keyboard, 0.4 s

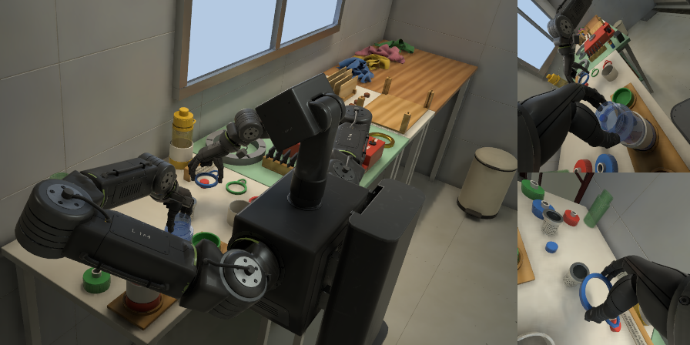R -43 814 1295, 0 100 1, -100 0 4, 61, tips 13 2 105, 20 76 106, 5 76 105, -8 34 50, -18 34 45. L -89 761 1010, 1 100 0, -37 0 -93, 50, tips 12 -8 105, 20 -71 105, 5 -70 106, -9 -34 48, -18 -34 43. Base. Camera 1736, 7 51 86, 99 -13 0

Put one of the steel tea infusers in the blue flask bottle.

R> a9 r44 s55 q16 x15 ring 0 1 -2 little 0 1 -1 L> a26 r10 w27 e9 z10 thumb 0 3 0 index 0 -4 0 middle 0 -5 0 ring 0 0 6 little 0 1 4
